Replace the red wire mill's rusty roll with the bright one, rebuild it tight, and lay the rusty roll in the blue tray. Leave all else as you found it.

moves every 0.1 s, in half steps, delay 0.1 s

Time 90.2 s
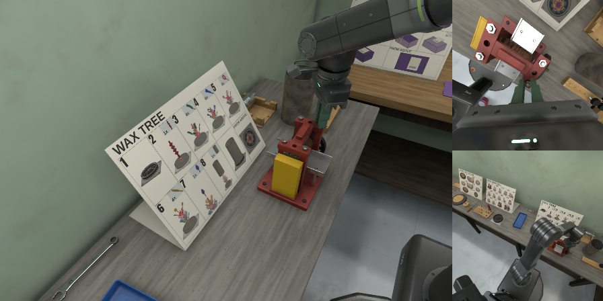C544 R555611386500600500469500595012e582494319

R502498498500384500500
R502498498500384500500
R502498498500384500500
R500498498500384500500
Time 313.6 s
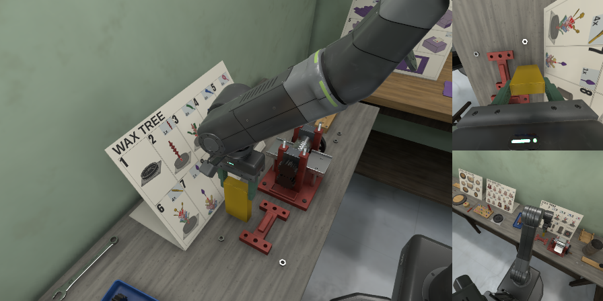C544 R501628348500600500415500553064e552503308

R510464501
R528454505
R551452509
R577460516
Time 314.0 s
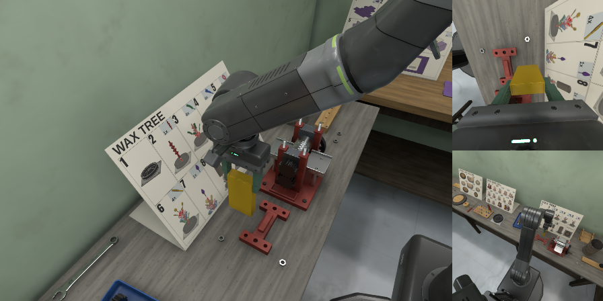C544 R505621349500600500415500553064e557500307

R593472521
R591486521
R579494520
R557498523
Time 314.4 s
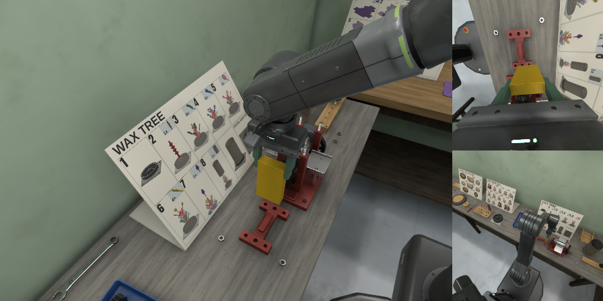C544 R525616354500600500415500553064e572493306

R540500530
R528504535
R522508533
R515516521
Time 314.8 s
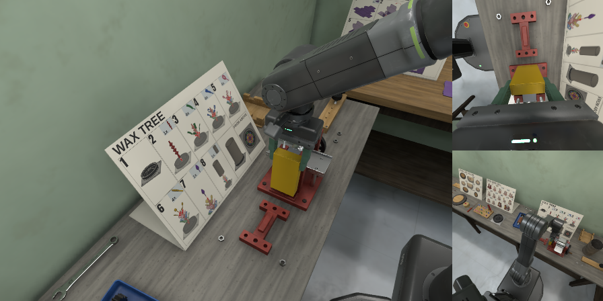C544 R532617361500600500415500553064e573494309

R506520508
R502514500
hold
hold
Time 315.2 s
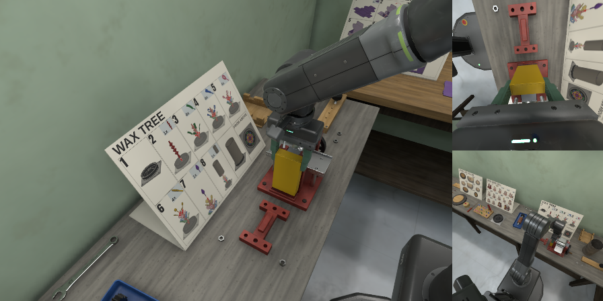C544 R533621362500600500415500553064e571495311

hold
R502500498500500502500
R502504496502500506500
R502506496504500506500
R502506498
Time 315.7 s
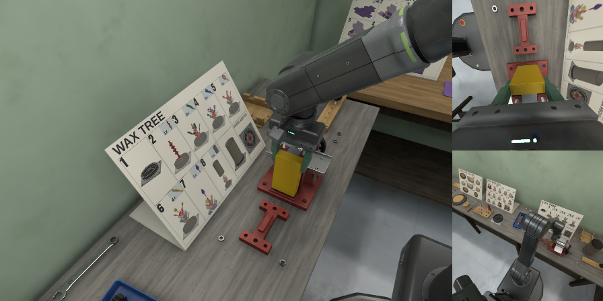C544 R533622362497600502415497553064e572494311

R504506496
R506504496
R506500496
R502502498498500498500
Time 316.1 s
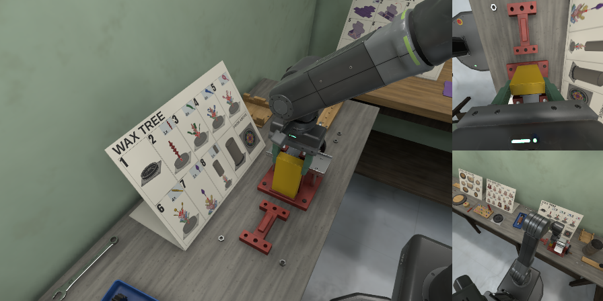C544 R533623361497600502416496553064e572494311

R500506500496500494500
R498508500496500494500
R498508500498500496500
hold
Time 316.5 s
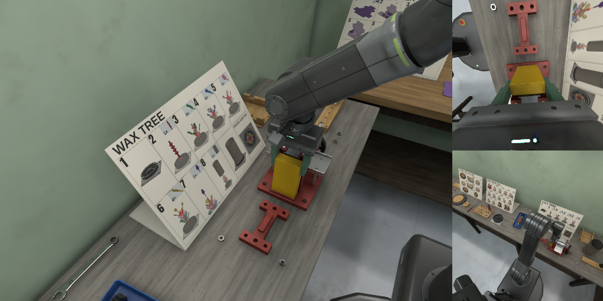C544 R533624362499600500415499553064e570496312

R500500500
R500500500500500500500
hold
R502500498500500500516
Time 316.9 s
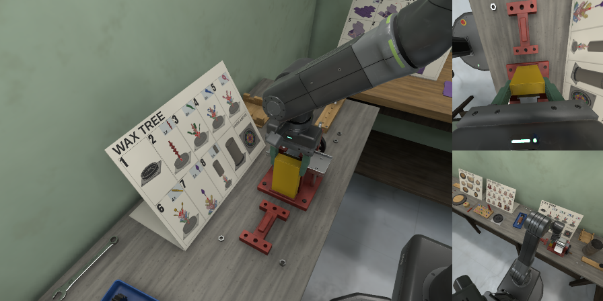C544 R532624362500600500416500554064e569496313

hold
hold
hold
hold
R500500500
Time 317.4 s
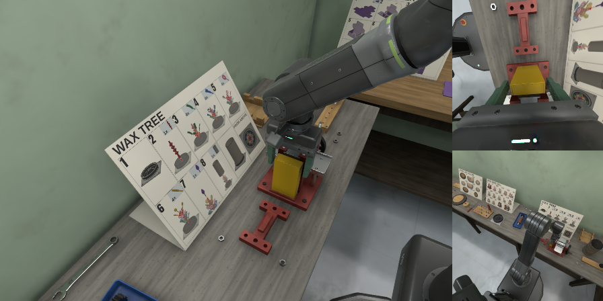C544 R533625362500600500416500553080e569496313

hold
hold
hold
R502480498
R502462498500500500462
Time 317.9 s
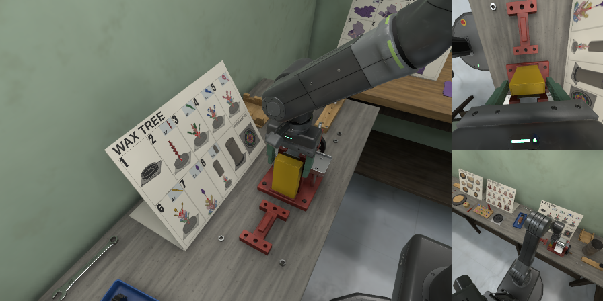C544 R532624362500600500416500553080e570496312

R500448496
R498450492
R489468479
R478494461
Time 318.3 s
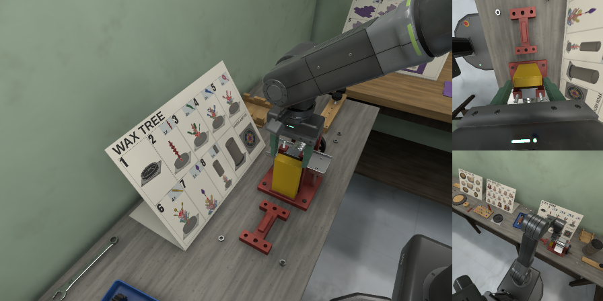C544 R532614361500600500416500554045e575493307

R465524444
R458548432
R456566432
R461574436
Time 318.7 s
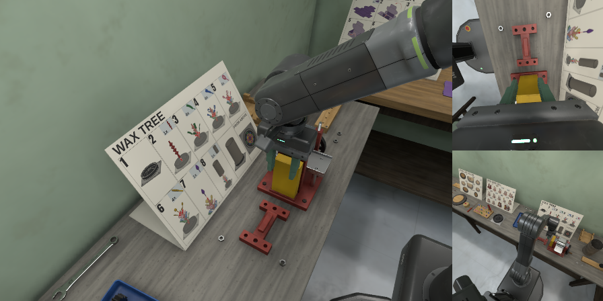C544 R524621348501600500415500553042e567495305

R469576450
R480572463
R489558479
R495538490
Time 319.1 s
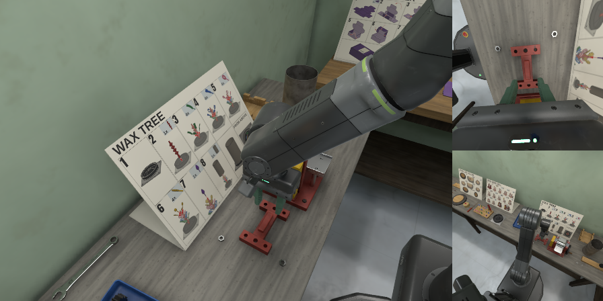C544 R518635339501600500416501554042e556500305

R502518496
hold
R502500500
hold
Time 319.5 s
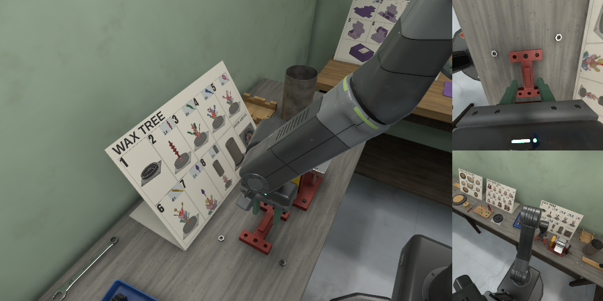C544 R518641338500600500416500553042e552502306

hold
hold
R502512498
R502528498
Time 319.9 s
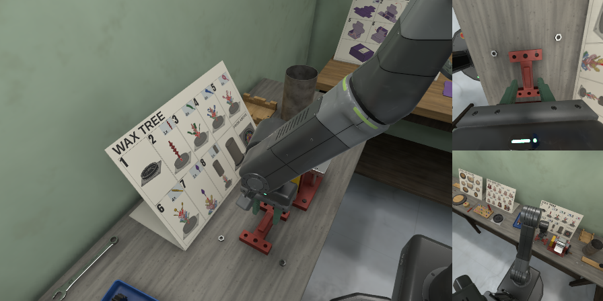C544 R517642338500600500416500554042e551503307

R502538498
R502540500
R502536500
R502528500
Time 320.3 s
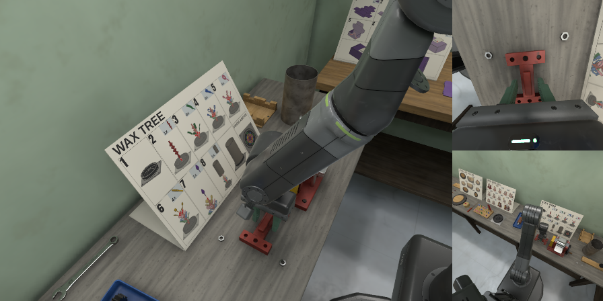C544 R518650338501600500416501553042e545508309

R502514498
R502504498
hold
R500498500500500502460
R500498500500500502460
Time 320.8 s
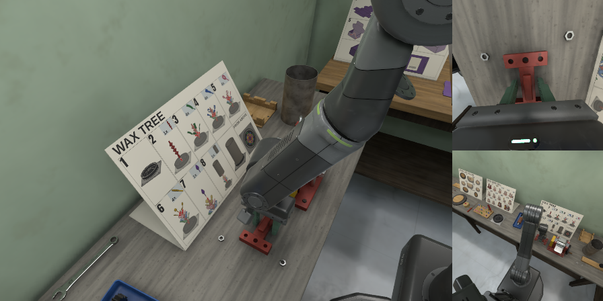C544 R518652338500600500415500553042e543509310

R502498500500500500460
R502498500500500500471
hold
hold
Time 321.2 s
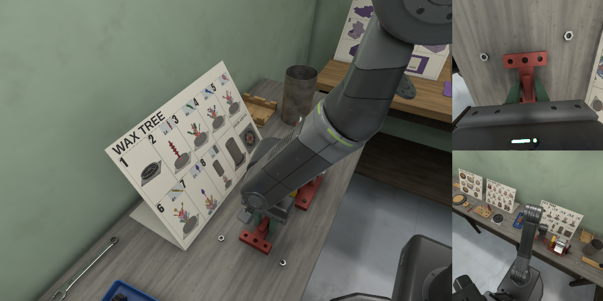C544 R517652338500600500416500554028e543509310

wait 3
R502480500
R502460500
R504430502
R504402506
R507388510
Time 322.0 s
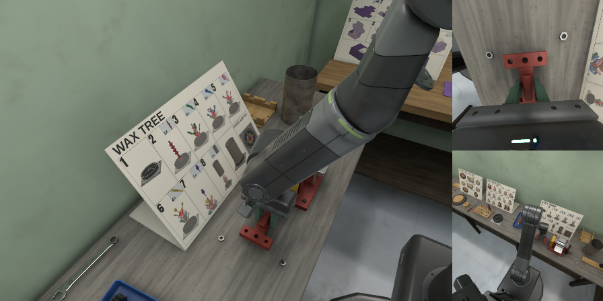C544 R518642338500600500416500554028e554501306

R511388515
R517392523
R520394531
R528402543
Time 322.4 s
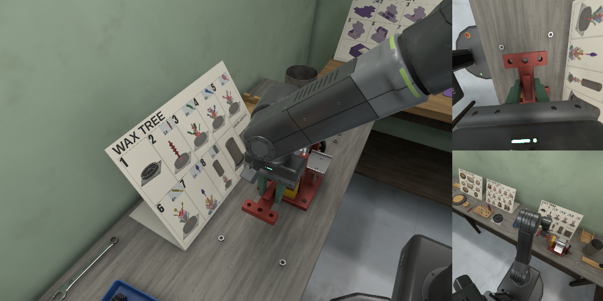C544 R520619342500600500416500554028e571493301

R535410554
R544424568
R550440577
R555466585
